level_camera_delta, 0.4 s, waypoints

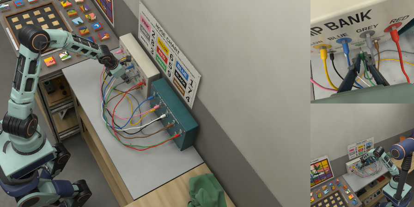R -61 1464 1134, 36 91 22, 52 0 -86, 14. Base. Camera 1543, 5 83 56, 100 -6 0

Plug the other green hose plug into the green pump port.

R503505501500500500486 B500500500
